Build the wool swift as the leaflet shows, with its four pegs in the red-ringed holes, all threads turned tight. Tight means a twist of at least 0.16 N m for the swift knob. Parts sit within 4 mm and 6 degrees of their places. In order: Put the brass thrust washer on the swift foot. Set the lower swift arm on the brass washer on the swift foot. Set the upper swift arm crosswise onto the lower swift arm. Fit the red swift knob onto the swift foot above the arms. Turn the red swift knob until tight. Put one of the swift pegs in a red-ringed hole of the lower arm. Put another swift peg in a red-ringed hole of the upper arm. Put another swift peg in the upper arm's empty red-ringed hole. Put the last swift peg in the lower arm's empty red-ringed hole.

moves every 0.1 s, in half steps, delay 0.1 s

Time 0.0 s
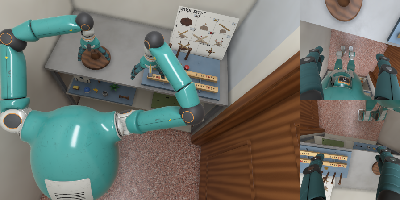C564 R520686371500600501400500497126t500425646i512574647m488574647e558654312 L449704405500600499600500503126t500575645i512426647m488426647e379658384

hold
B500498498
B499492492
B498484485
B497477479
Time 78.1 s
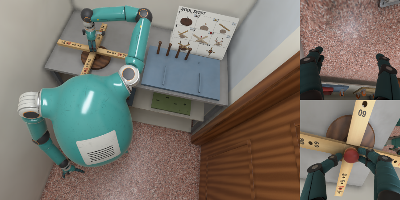C564 R436739456497600499521499402038t500472645i512527646m488527646e512673453 L395910273511596475598493516126t500575645i512426647m488426647e370787317

R497500497504396501500
R500500496504398501500
R500500496502398501500
R500500496502396501500t500500501e499510504
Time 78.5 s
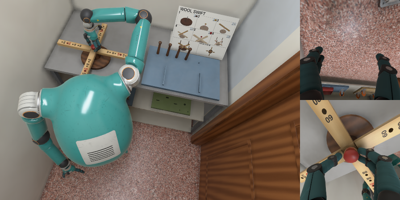C564 R436739455497600499583502445038t500472645i512527646m488527646e512676455 L395910273511596475598493516126t500575645i512426647m488426647e371787317

R501500498504396501500
R501498496504398501500
R503500497504398501500e501510503
R503500497502396501500
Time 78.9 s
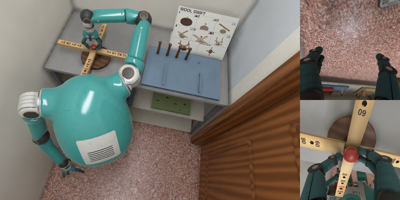C564 R436738454497600500598503519039t500472646i512527646m488527646e512679456 L395910273511596475598493516126t500575645i512426647m488426647e371787317

R503500499502396501500
R503500499502398501500
R503500499504398501500e504508501
R504500500504396501500
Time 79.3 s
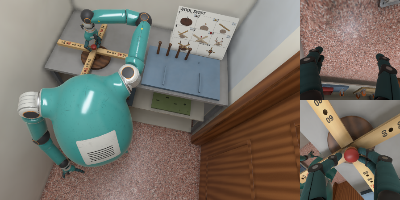C564 R437738454498600499556502583039t500472646i512527646m488527646e513682456 L395910273511596475598493516126t500575645i512426647m488426647e371787317

R504500500502396501500
R504500501502398501500e503514503
R503500503504398501500
R503500503504396501500e504508501
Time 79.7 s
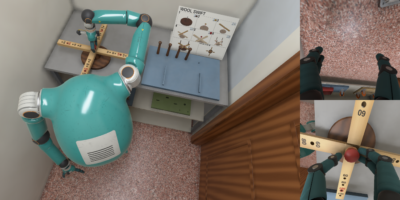C564 R438738454497600499482500598039t500472646i512528647m488527646e514685457 L395910273511596475598493516126t500575645i512426647m488426647e371787317

R501500503502396501500
R501500503502398501500
R501500503502400501500
R501498503502418501500e497506501
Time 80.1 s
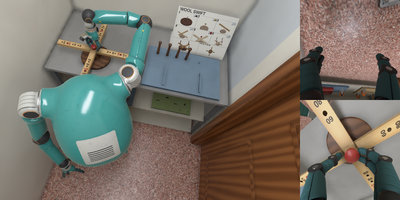C564 R438738455497600499418498557039t500472646i512528647m488527646e514687457 L395910273511596475598493516126t500575645i512426647m488426647e371787317

R499500502502442501500
R499500502502468501500
hold
hold
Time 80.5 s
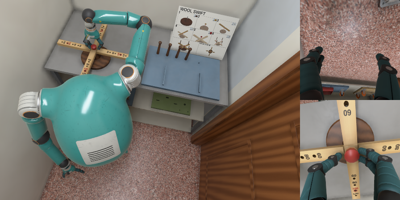C564 R438738455497600499403497523039t500472646i512528647m488527646e514689458 L395910273511596475598493516126t500575645i512426647m488426647e371787317

Rt500505500i500496500m500497500
Ri500489500m500490500
R500500500500502500500t500506500i500497500
R500500500500508500500t500505500i500501500m500501500
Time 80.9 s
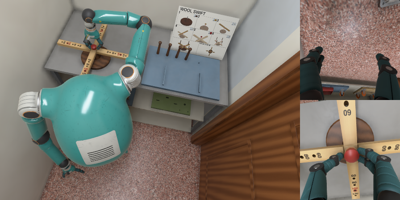C564 R438738455497600499403497524031t500476646i512525647m488524647e514689458 L395910273511596475598493516126t500575645i512426647m488426647e371787317

R503502497498544499500t500503500
R501502496496582499500t500511496i500488497m500489497e499488497
R500500496496600499500t500521491i500477493m500477493
R500498496498604499500t500529485i500472490m500473490
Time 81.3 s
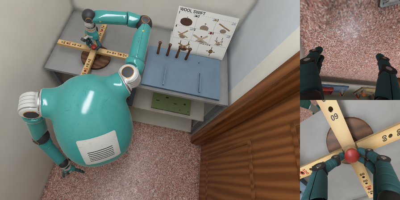C564 R438738455497600499421499561027t500480645i512524647m488523646e514688457 L395910273511596475598493516126t500575645i512426647m488426647e371787317

R500498496498604499500t500529485
R500498496496604499500t500528485m500476491e501484496
R500498496496604499500
R499498497496604499500
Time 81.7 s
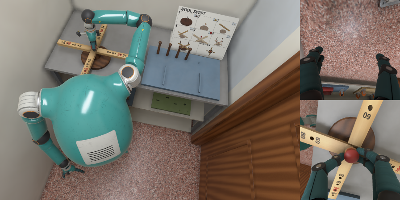C564 R437739454497600500487500599025t500481645i512523647m488522646e514685457 L395910273511596475598493516126t500575645i512426647m488426647e371787317

R499498497496604499500e497486497
R499498497496604499500
R498498499496602500500
R498498499496602500500e500484496
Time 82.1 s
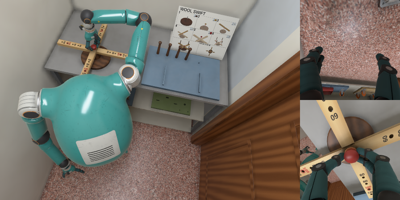C564 R436739454498600500561501580025t500481645i512523647m488521646e513682456 L395910273511596475598493516126t500575645i512426647m488426647e371787317

R498498499496604500500
R498498499496604500500
R497498501496604500500e500486496
R497498501496604500500
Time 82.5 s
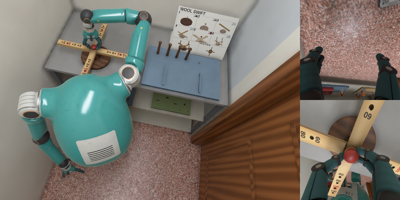C564 R436739455498600500599502514025t500480645i512523646m488521646e512680456 L395910273511596475598493516126t500575645i512426647m488426647e371787317

R499498502496604500500
R499498502497604501500t500526487i500478492m500479492
R499498502497604501500t500529485i500476491m500477491e500484494
R501500503497604501500t500524489i500480493m500481493
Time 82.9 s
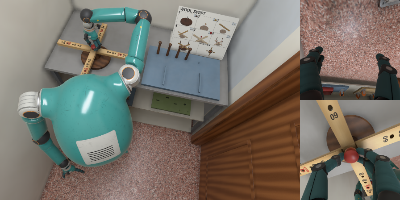C564 R436739456498600499580501440025t500480645i512523646m488521646e512677455 L395910273511596475598493516126t500575645i512426647m488426647e371787317

R501500503498602499500t500520491i500482494m500484494
R501498503498602499500e498482493
R503500503498604499500
R504500501497604501500
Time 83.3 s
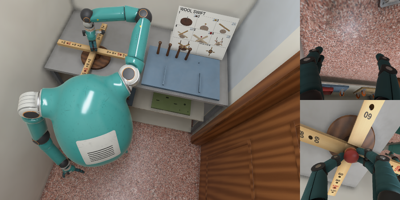C564 R436739456498600499515500401025t500480645i512523646m488521646e512673454 L395910273511596475598493516126t500575645i512426647m488426647e371787317

R504500501496604499500t500523489i500480493m500481493
R504500501496604499500t500520491i500483494m500484494e499480491
R504500500498604499500t500522491i500481494m500482494
R504500500498600499500t500520491i500482494m500483494
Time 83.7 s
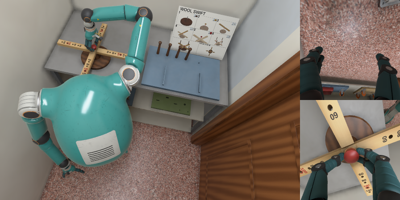C564 R437739456497600499441498419025t500480645i512523646m488522646e512670452 L395910273511596475598493516126t500575645i512426647m488426647e371787317

R504500500496582499500t500523490i500480493m500481493
R504500500498558499500t500522490
R503500499500532500500
Rt500525488i500477492m500478492
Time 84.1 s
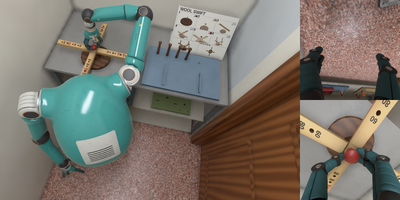C564 R437739456497600499408497461025t500480645i512523647m488522646e513668451 L395910273511596475598493516126t500575645i512426647m488426647e371787317

Rt500528485i500475490m500476490
Rt500528486
Rt500521490i500481493m500481493
Rt500507497i500493498m500493498
Rt500499500i500501500m500501500
Rt500498500i500502500m500502500
Rt500497500i500503500m500503500
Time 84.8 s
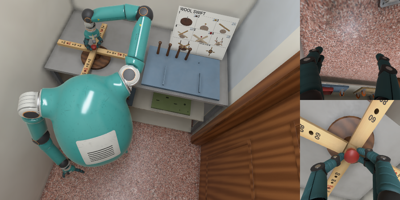C564 R437739456497600499407497463028t500479645i512525647m488524647e513668451 L395910273511596475598493516126t500575645i512426647m488426647e371787317

R502500501500498500500t500496500i500503500m500503500
R500500500500490500500i500503500m500503500
R497500501500456500500
R497500501502418501500i500499500e500508504
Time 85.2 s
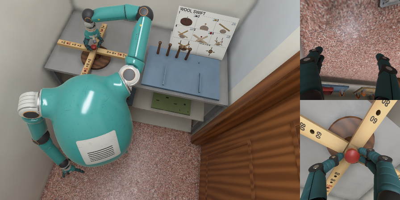C564 R437739456497600499413497450036t500475645i512529647m488528647e513669451 L395910273511596475598493516126t500575645i512426647m488426647e371787317

R497500501504400501500t500498501
R496498500504396501500
R496500500504396501500t500497501m500499500
R496500500504398501500t500498500e498512506
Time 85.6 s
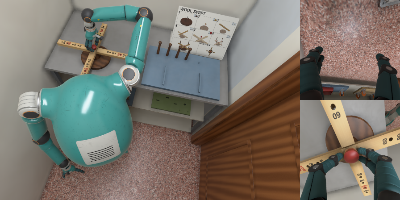C564 R437738456497600499463498407037t500473645i512527647m488528647e513671452 L395910273511596475598493516126t500575645i512426647m488426647e371787317

R496500499502398501500
R497500497502396501500
R497500497504396501500e498514506
R497500497504396501500
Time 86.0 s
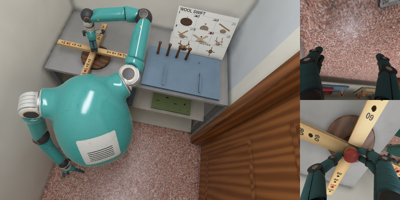C564 R436739456497600499539500408038t500472645i512527647m488527647e512674454 L395910273511596475598493516126t500575645i512426647m488426647e371787317

R499500497504396501500
R499498497502398501500e499510504
R500500496502398501500
R500500496504396501500
